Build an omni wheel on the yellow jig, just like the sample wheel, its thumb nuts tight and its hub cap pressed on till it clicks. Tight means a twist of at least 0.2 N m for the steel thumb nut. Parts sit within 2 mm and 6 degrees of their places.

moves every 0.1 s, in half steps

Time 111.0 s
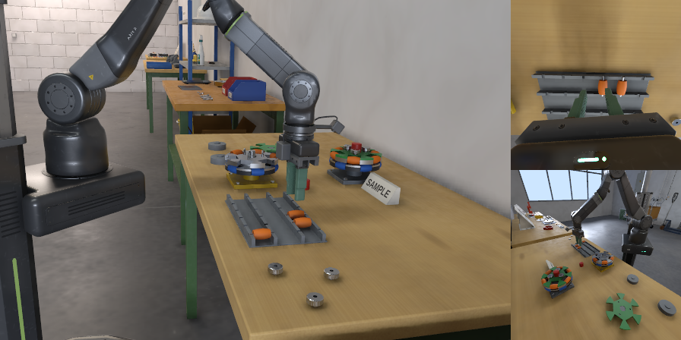C516 R530586490500600500531500405034e471459516

R500524480500516500500
R500514492500508500500
hold
hold
hold
hold
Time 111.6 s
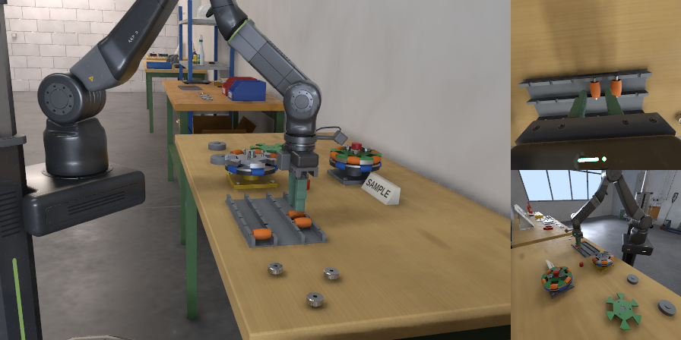C516 R530589488500600500524500403034e473462514

hold
R500498502
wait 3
R498510502
R500522502
R500524502
R498520500
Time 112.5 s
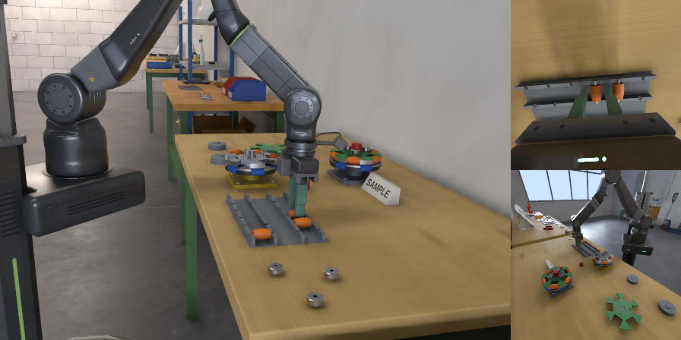C516 R530593488500600500524500403034e475464514

R498512500
R498506500
R498502502
hold
hold
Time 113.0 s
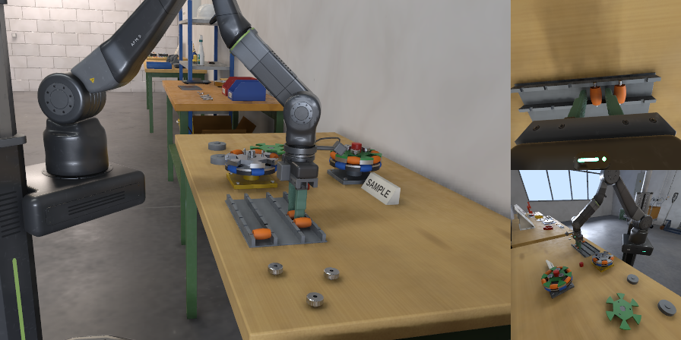C516 R530595488500600500524500403034e476465514

R498498500500502500482
hold
hold
hold
hold
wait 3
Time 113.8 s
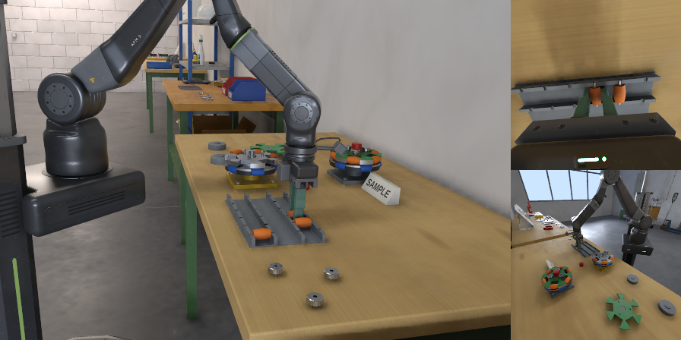C516 R530595488500600500523500403021e476465514

R500492502
R498484502
R498468502500496500500
R494454509500490500500
R478448534500474500500
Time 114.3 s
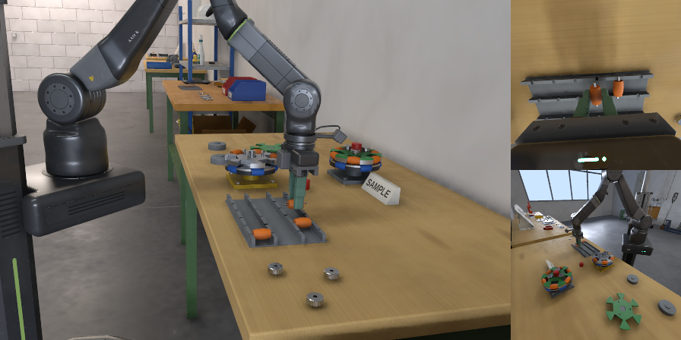C516 R529587490500600500529500404021e473462515

R460448561500458500500
R449454581500448500500
R446462588500442500500
R443470590500440500500
R441474589502438500500
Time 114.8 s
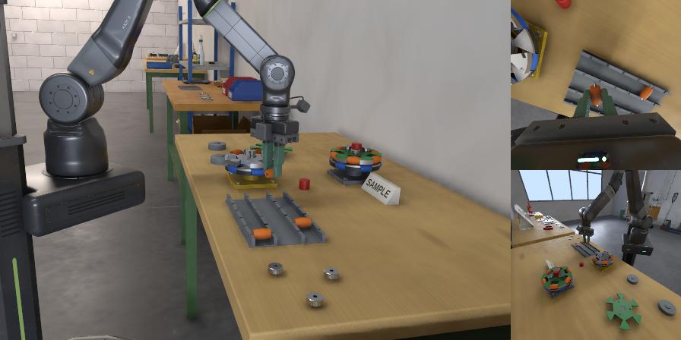C516 R516577512500600499573499431021e458449527

R441476591502438500500
R443480592500438500500
R442484594500438502500
R440486593500438502500
R440492593502440500500
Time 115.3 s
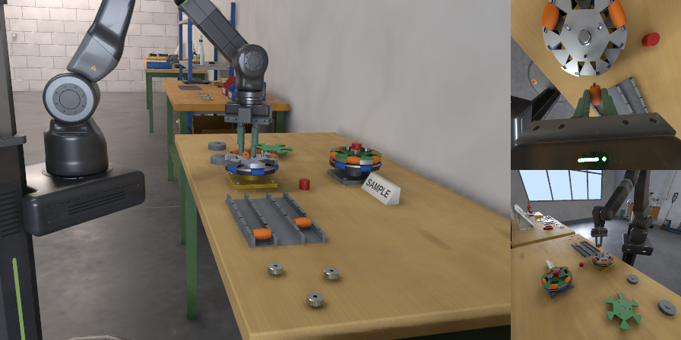C516 R500573538500600499599500484021e444441538

R443496590502444500500
R450504579502452500500
R457510566502460500500
R472518545502472500500
R484520525500482500500
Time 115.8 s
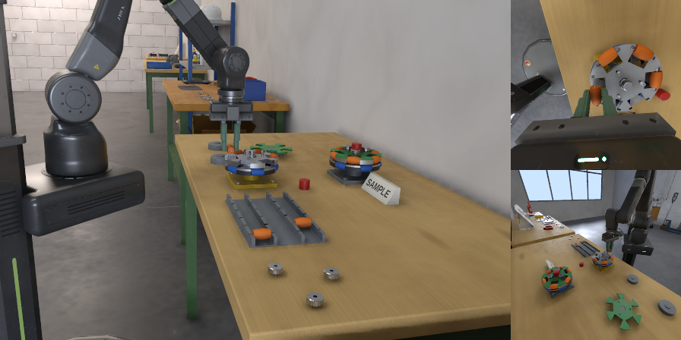C516 R490575555500600500598500521021e438440547

R494514509
R498504502500498500500
hold
hold
hold
R498506500
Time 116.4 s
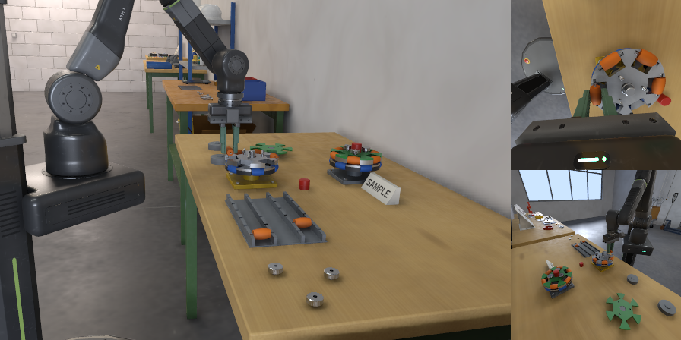C516 R489577556500600500597500523021e439441548

R498514502
R498518502500502500500
R498516500
R498512500
R498510500500500500515
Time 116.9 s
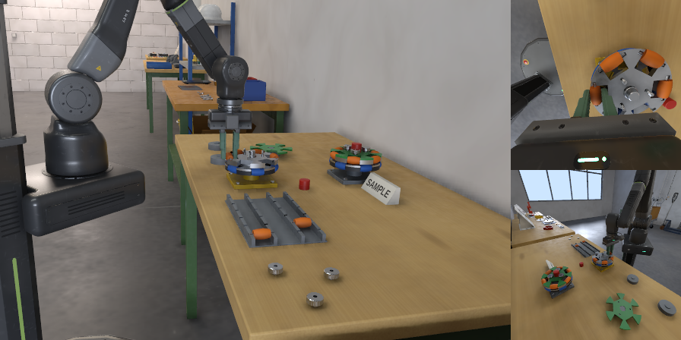C516 R489581556500600500597500523021e442443550

R498506500500500500505
hold
hold
hold
hold
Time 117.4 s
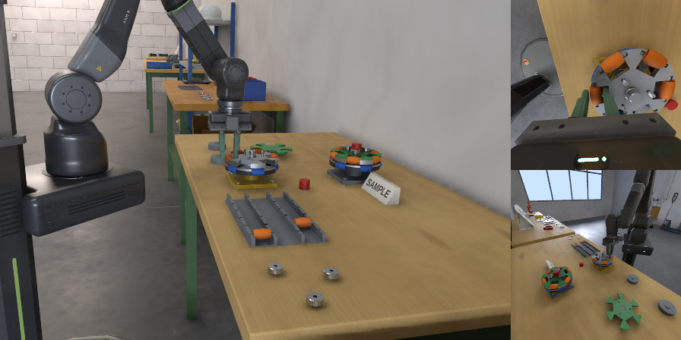C516 R489582556500600500597500523026e443443551

hold
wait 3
R498492500
R498484500
R498478500
R501474496500502500500
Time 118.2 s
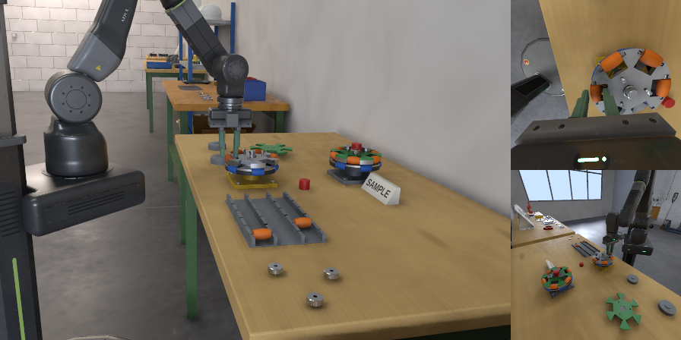C516 R489579556500600500597500523026e441442549

R511474478500512500500
R523478454500524500508
R538486429500538500500
R548496410500548500500
R554504403500552500500
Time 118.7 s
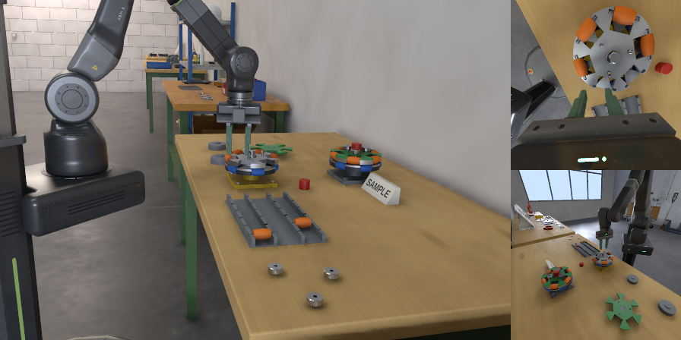C516 R497574541500600500600500496034e443441541

R554508403500556500500
R552512403498558500500
R552512403498558500500
R552514403498558498500
R552516403498558498500
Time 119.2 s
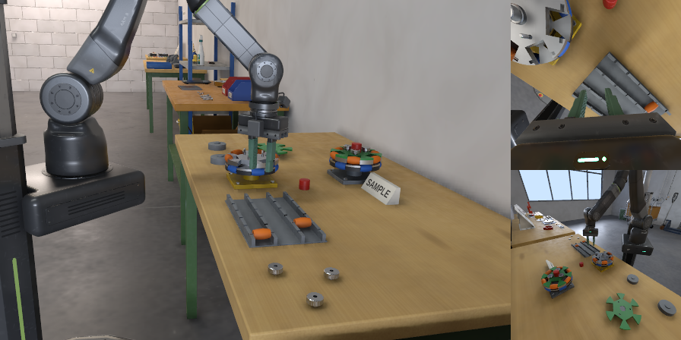C516 R512578515500600501584500445034e455447529

R552518405498558500500
R552518405498556500500
R552522405498554500500
R551524409500552500500
R544524420500546498500
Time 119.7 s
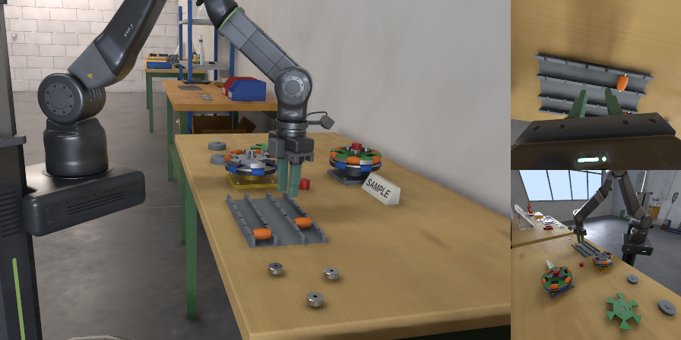C516 R526583489499600500545501411034e468458515

R535524434498538498500
R524522454498526500500
R514520472498516500500
R505512489498508500500
hold
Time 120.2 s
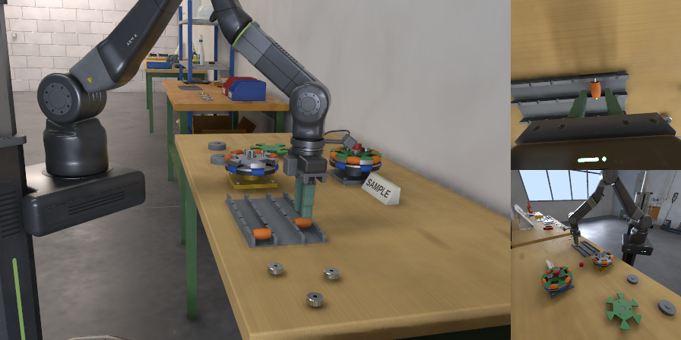C516 R532589477500600500523500403034e475465508

hold
R500510502
R500520502
R500524502
R498520500
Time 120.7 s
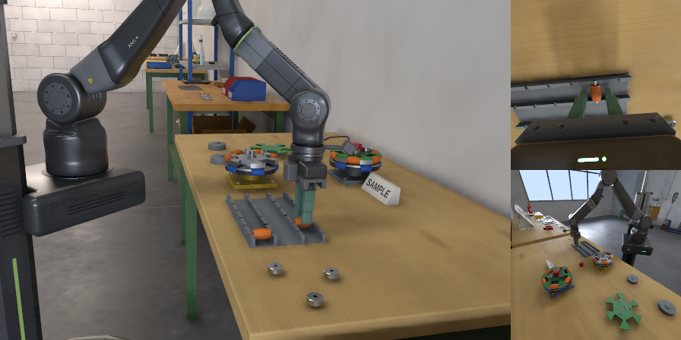C516 R533593477500600500523500403034e476467508

R498514500
R498506502
R500502502
hold
hold
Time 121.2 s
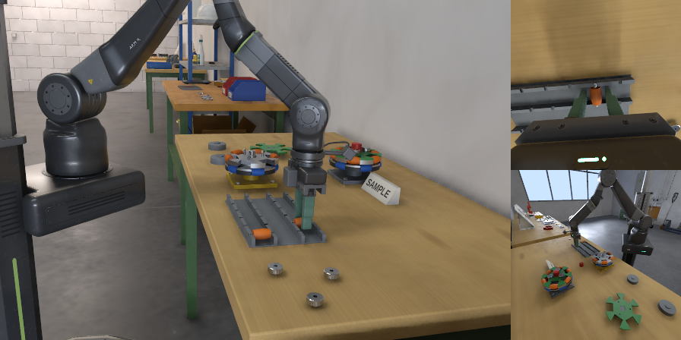C516 R533595477500600499523500403034e477468508

R498498500500500500482
hold
hold
hold
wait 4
R498492502
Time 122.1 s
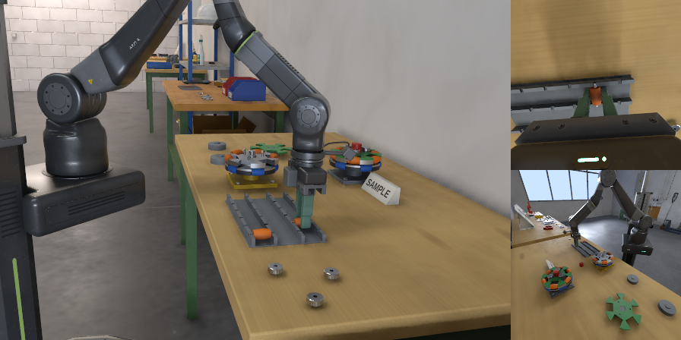C516 R533595477500600500523500403021e477468508

R498484502
R497470503
R496458509500496500500
R490454537500492500500
R483454566500486500500
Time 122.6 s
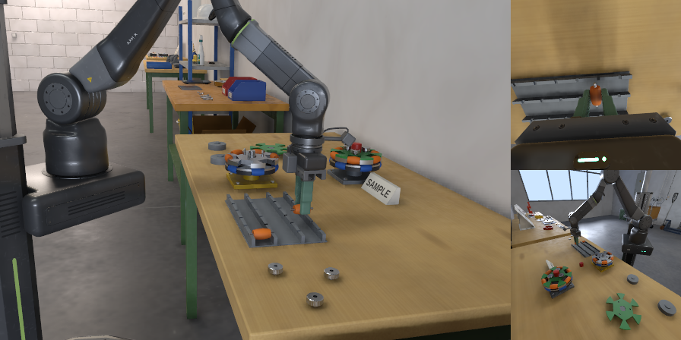C516 R532587481500600500526500404021e473463511

R477458585500482500500
R475464593502480500500
R475470595502480500500
R475472595500480500500
R475476597500480500500
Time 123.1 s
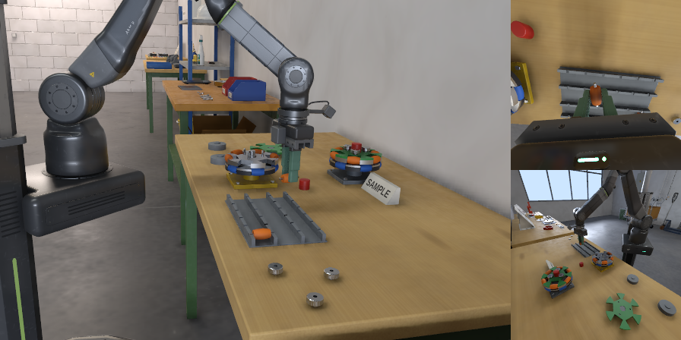C516 R526578505500600499543499410021e464453524

R476478599502480500500
R474480599502478500500
R474482599500478500500
R475488597500480500500
R475494593502482500500
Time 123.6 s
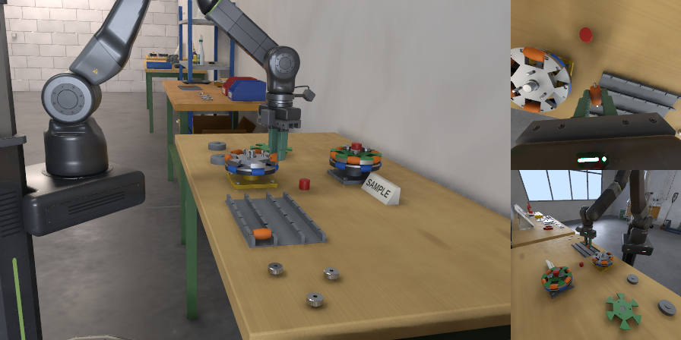C516 R520573532500600499560499420021e456448538

R478502581502484500500
R481508567500488500500
R486514544500492500500
R493516523502494500500
R496512509
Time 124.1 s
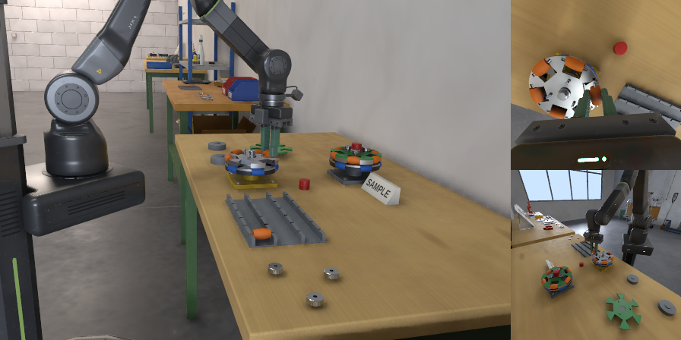C516 R516576548500600500568500427021e455448545

hold
hold
hold
hold
R498506500
R498514500500498500500
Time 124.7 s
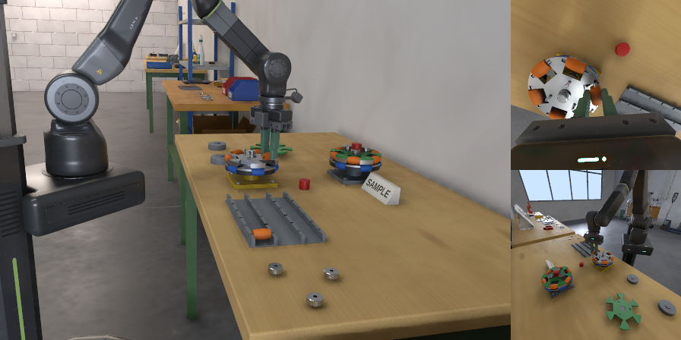C516 R516578548500600500569500427021e455449546

R498516500
R498514500
R498512500
R496510499500500498514
R496504501500500498505
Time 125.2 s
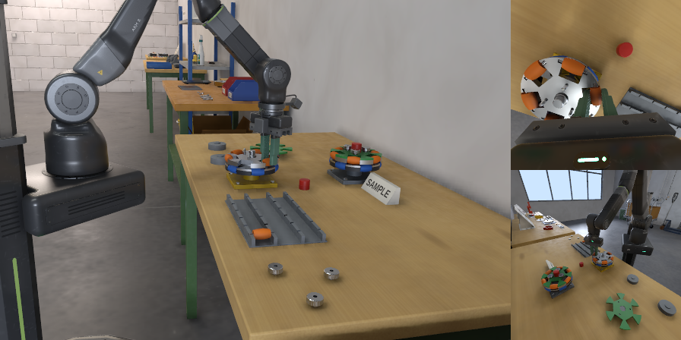C516 R516581548500600500569500428021e458451546

hold
R498500500
hold
hold
R498498500
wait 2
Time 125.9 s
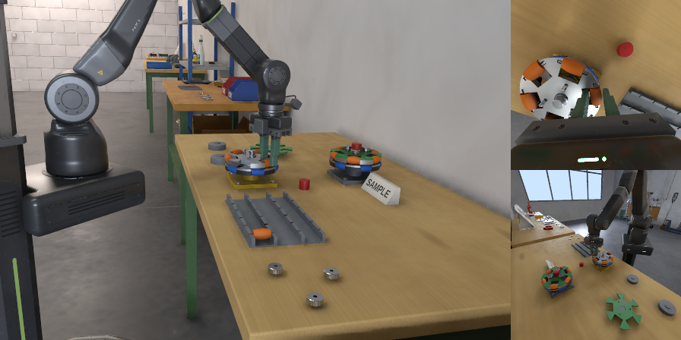C516 R516582548500600500569500428026e458451547

R498490500
R498484500
R498476500
R497472497500500500508
R495466478500504500500
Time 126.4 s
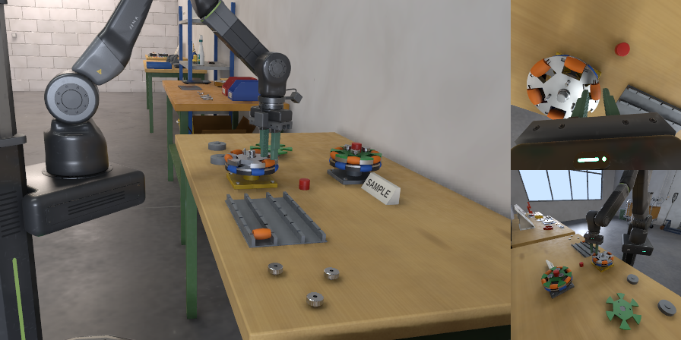C516 R516576548500600500569500428026e455449545

R496466452500508500500
R494476423500514500500
R493488400498516500500
R492498390498518500500
R492504388500518500500
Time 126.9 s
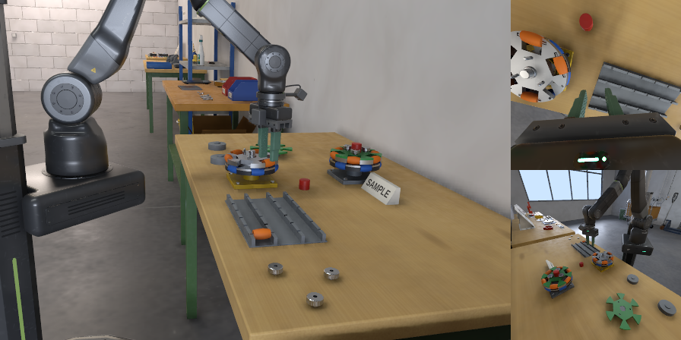C516 R515573523500600500558500419034e453446534

R492508388500518500500
R492510390498520500500
R491512392498520500500
R494516390500520500500
R494520390500520500500
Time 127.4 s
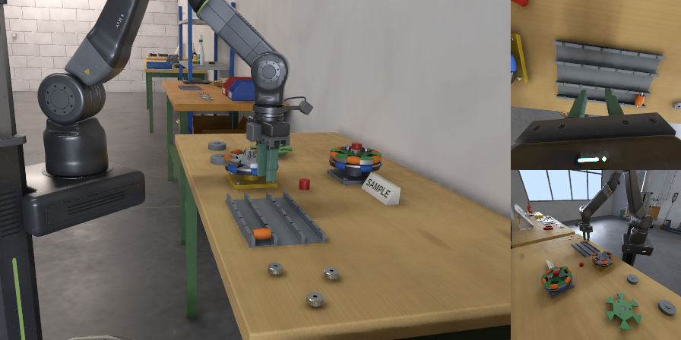C516 R513576493500600501542501409034e456448519

R491522392498518500500
R493526394498518500500
R494530396498518500500
R496532409498516500500
R496532427498512500500
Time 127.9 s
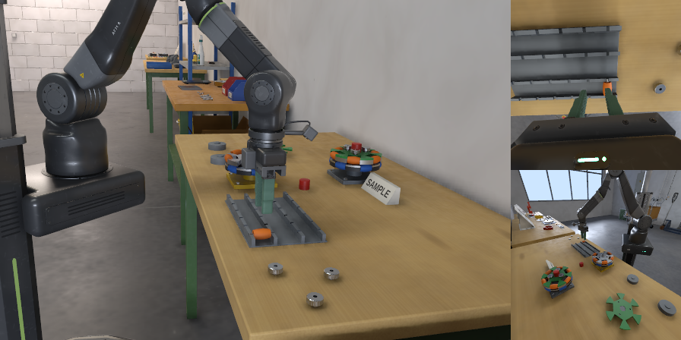C516 R511585466500600500527500404034e462455503

R496530454498508500500
R497526475498506500500
R498514491
R498504500
R498500502500500500500
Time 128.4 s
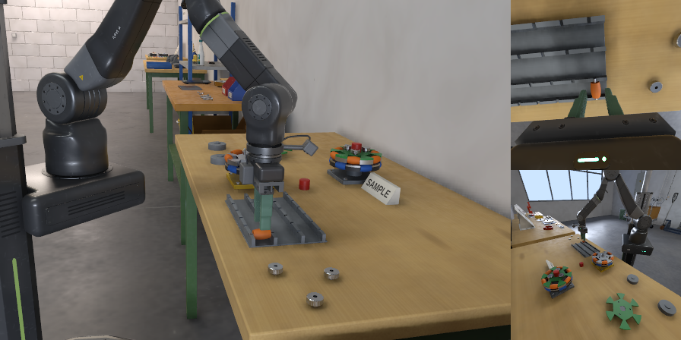C516 R511589461500600500524500403034e465459498

hold
R500500502
R500510502
R500520502
R500522500
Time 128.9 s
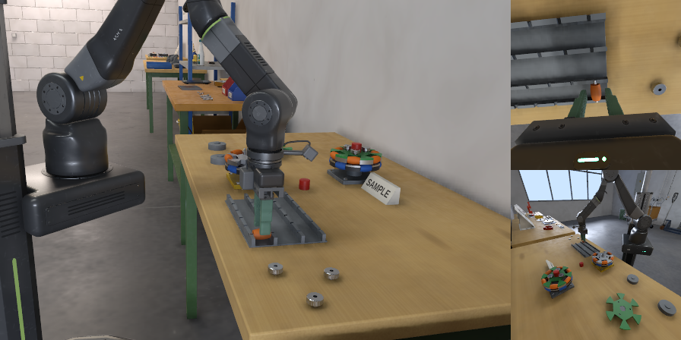C516 R511592461500600500524500403034e466460497

R498518502
R498514502
R500508502
R500502500
hold
R498498502500500500482
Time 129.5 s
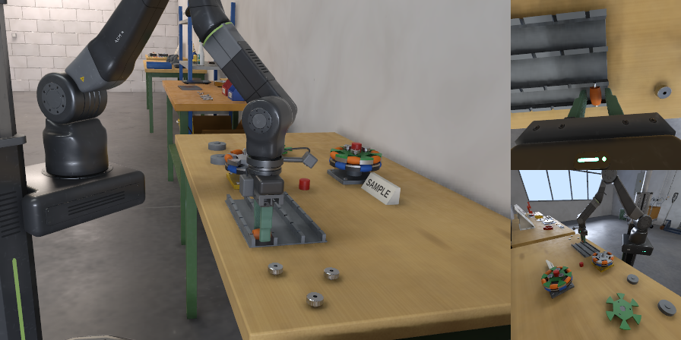C516 R511595461500600500524500403034e468462497

hold
hold
hold
hold
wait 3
R500492500
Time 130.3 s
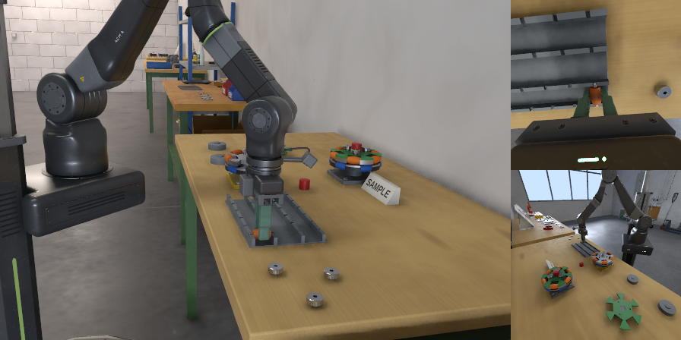C516 R511595461500600500524500403021e468462497

R500484502
R497470503
R496460509500502500500
R494456538500508500500
R491458570500512500500
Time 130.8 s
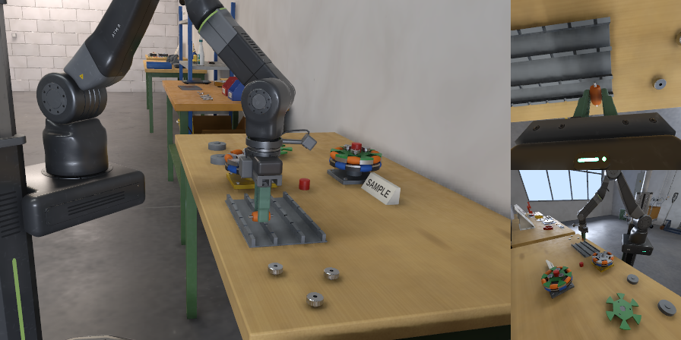C516 R510586466500600500520500402021e463457500

R488462590500514500500
R487468597500516500500
R486472599500518500500
R486476599502518500500
R484478599502518500500
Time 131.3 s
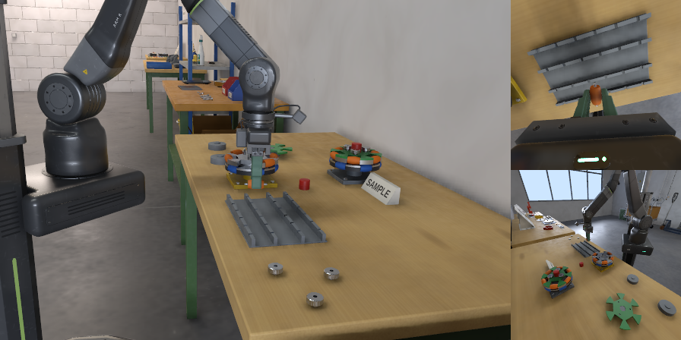C516 R507578492500600500504500400021e456448516

R484480599502518500500
R486480601500518500500
R486482601500518500500
R484486601502518500500
R484488601502518500500
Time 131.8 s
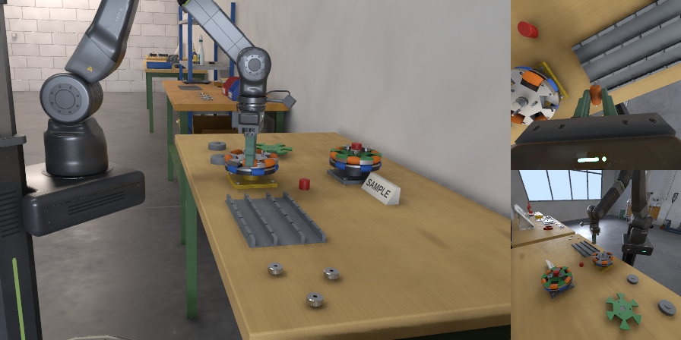C516 R504574520500600499486499401021e448443530

R486492599502518500500
R487496597502516500500
R488502583502514500500
R489508569500512500500
R492516545500508500500
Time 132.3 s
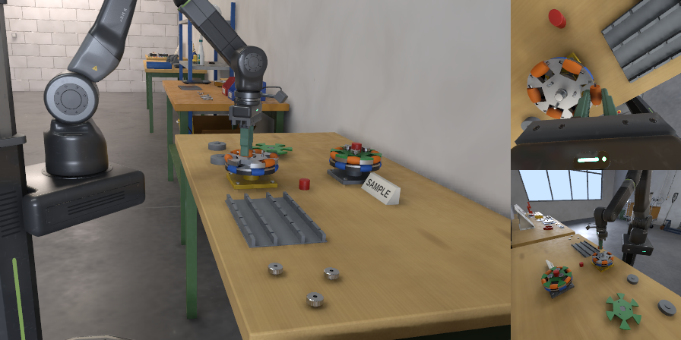C516 R501574542500600499473499404021e445442541

R494518525
R498510510502502498500
hold
hold
R496508499
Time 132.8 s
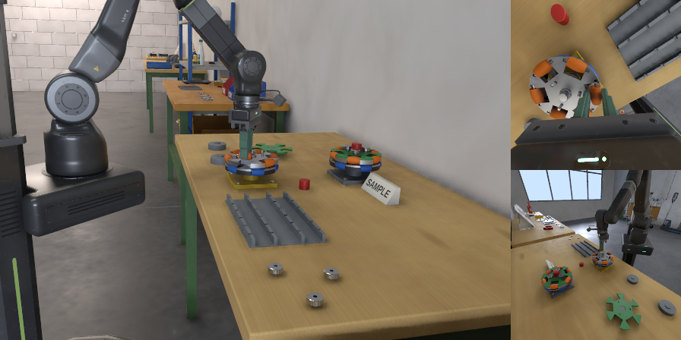C516 R501577544500600500472500404021e446443543

R496516501
R498518502
R498514500
R498512500
R498510500500500500515
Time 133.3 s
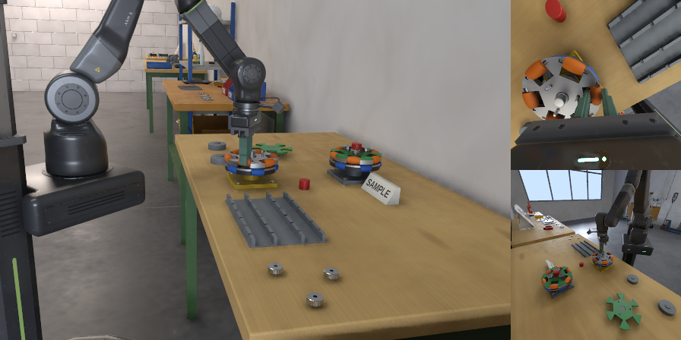C516 R501581544500600500472500404021e449445544

R498506502500500500505
hold
hold
hold
hold
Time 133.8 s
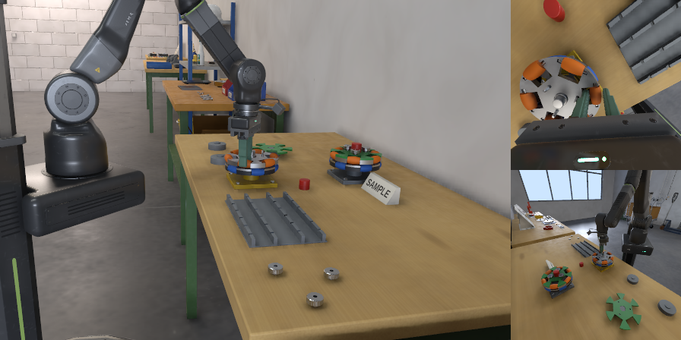C516 R501582545500600500472500404025e450445545

hold
hold
R498492502
R498484502
R498476502
R500468502500500500540
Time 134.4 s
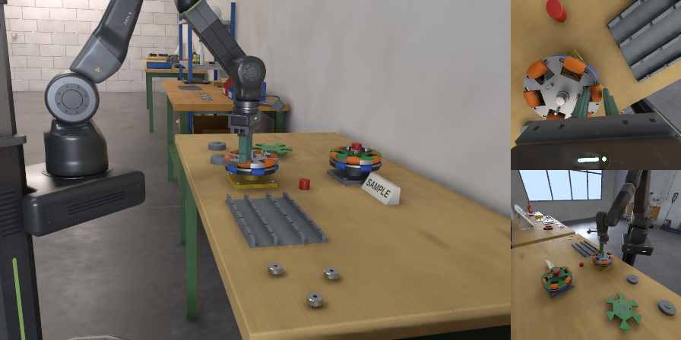C516 R501579545500600500472500404026e448444544

R500460508500500500540
R503456521500498498540
R509468553500496500540
R515484581500494500540
R519498598500492500537
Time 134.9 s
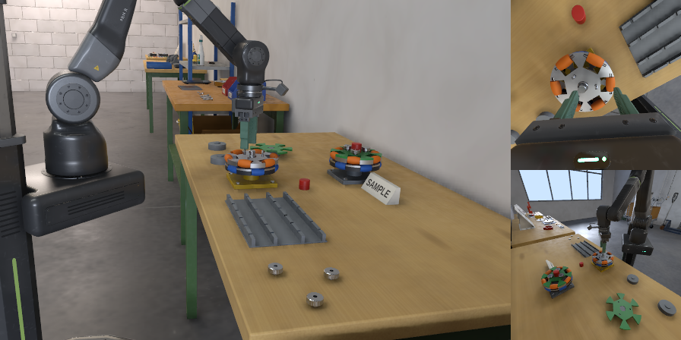C516 R503571555500600499474500403071e443442547

R519502600500492500500
R519504600502492500500
R519506598502490500500
R519508598500490500500
R519510600500492498500
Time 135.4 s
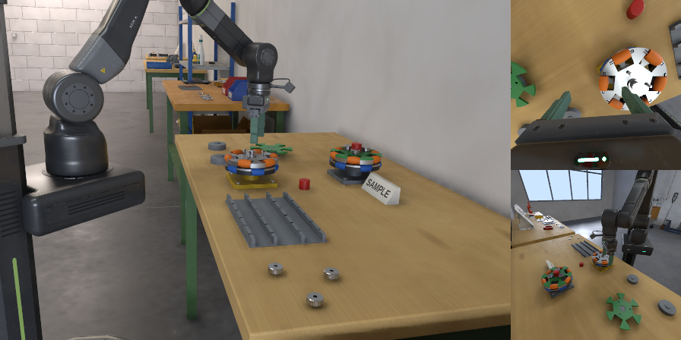C516 R509572583500600499483499402096e447448561

R519512600502492498500
R519514598502490500500
R518514596502492500500
R518516596502492500500
R520518597500490498500
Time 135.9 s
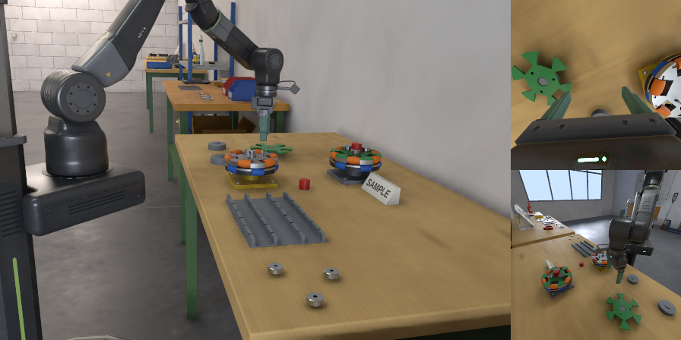C516 R515576610500600500490500400096e452459576

R520520597500492498500
R518522596502492500500
R517526590502492500500
R514528577500494498500
R511528560500496498500
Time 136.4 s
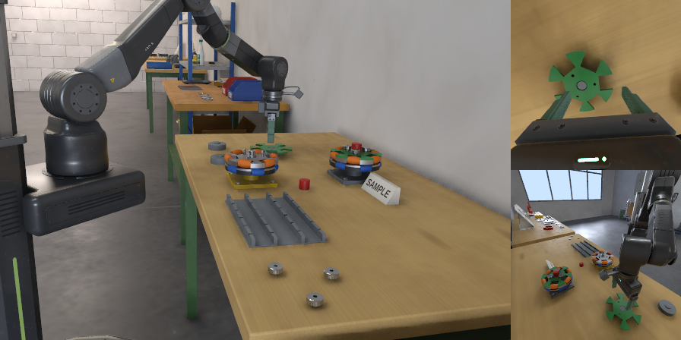C516 R520583635500600499498499400096e457474591

R508524539502496500500
R503522521
R500512508
hold
hold
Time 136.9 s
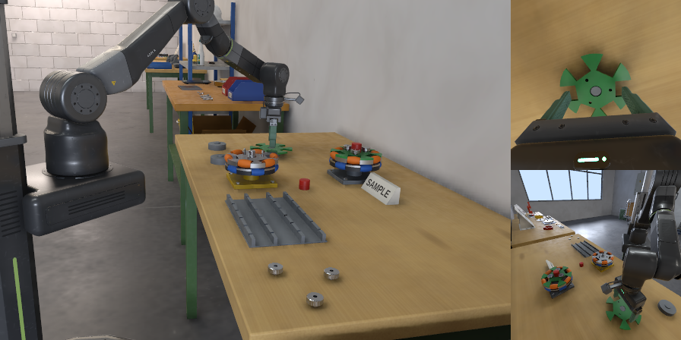C516 R522588641500600500500500400096e458480595

hold
hold
R498498498
hold
R498498498
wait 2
R496508499500498500500
R496516501500496500500
R496518501
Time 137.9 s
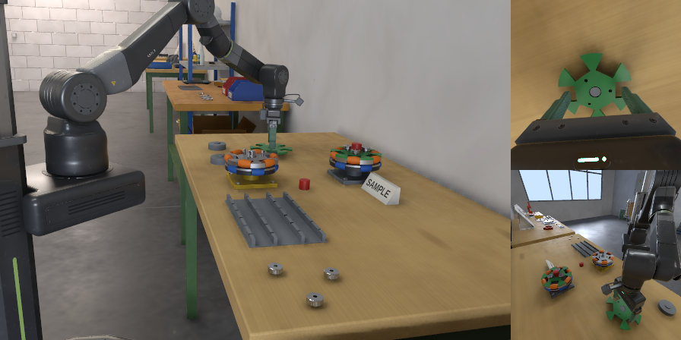C516 R521590641500600500501500400096e459481595

R498514500
R498508498
R498504498
hold
R498500500
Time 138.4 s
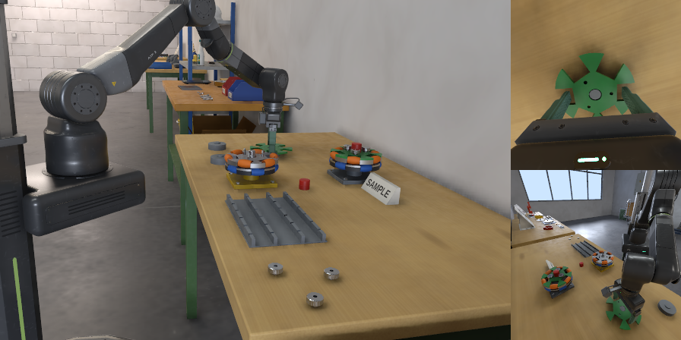C516 R521593640500600500501500400096e459482596

R498500500500500498475
hold
R498498500500500500500
hold
hold
